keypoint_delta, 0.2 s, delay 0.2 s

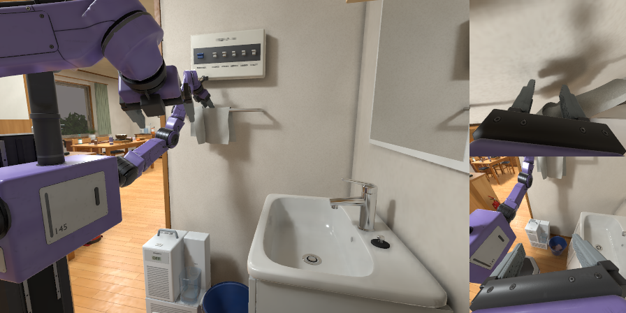R -146 -4 493, -3 50 86, 99 -13 11, 94. L -153 -74 1370, 36 65 67, 72 26 -64, 50. Camera 1203, 0 16 99, 100 0 0

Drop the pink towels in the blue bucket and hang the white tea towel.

R500500500 L497487489504491507503489505
